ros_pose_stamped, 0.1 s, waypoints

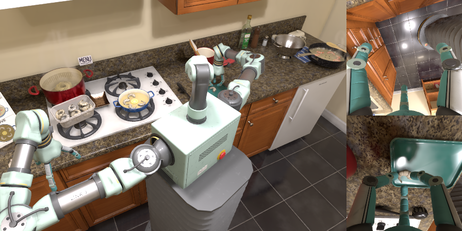R 419 -627 965, 0 0 -100, -73 68 0, 31, tips 0 -24 146, 20 12 147, -20 12 147. L 297 430 1159, 0 0 -100, 0 -100 0, 142, tips 0 82 147, 71 -41 147, -71 -41 147. Base. Camera -360 464 1930, 53 -49 -69, -67 -74 2
right_pose: {position: {x: 0.4189, y: -0.6273, z: 0.9654}, orientation: {x: -0.400, y: 0.916, z: -0.002, w: 0.001}}
right_gripper: {position: 0.0311}
right_thumb: {thumb_x: 0.0000, thumb_y: -0.0238, thumb_z: 0.1462}
right_index: {index_x: 0.0203, index_y: 0.0117, index_z: 0.1466}
right_middle: {middle_x: -0.0203, middle_y: 0.0117, middle_z: 0.1467}
left_pose: {position: {x: 0.2972, y: 0.4301, z: 1.1586}, orientation: {x: 1.000, y: 0.000, z: -0.001, w: 0.000}}
left_gripper: {position: 0.1421}
left_thumb: {thumb_x: 0.0000, thumb_y: 0.0820, thumb_z: 0.1466}
left_index: {index_x: 0.0711, index_y: -0.0410, index_z: 0.1465}
left_middle: {middle_x: -0.0711, middle_y: -0.0410, middle_z: 0.1465}
base: {forward: 0.0000, left: 0.0000, turn_left: 0.000}

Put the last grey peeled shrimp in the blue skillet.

right_pose: {position: {x: 0.4196, y: -0.6260, z: 0.9349}, orientation: {x: -0.403, y: 0.915, z: 0.000, w: 0.000}}
right_gripper: {position: 0.0334}
right_thumb: {thumb_x: 0.0000, thumb_y: -0.0247, thumb_z: 0.1462}
right_index: {index_x: 0.0216, index_y: 0.0122, index_z: 0.1467}
right_middle: {middle_x: -0.0215, middle_y: 0.0126, middle_z: 0.1467}
left_pose: {position: {x: 0.2972, y: 0.4298, z: 1.1587}, orientation: {x: 1.000, y: 0.000, z: 0.000, w: 0.000}}
base: {forward: -0.0001, left: -0.0004, turn_left: 0.000}
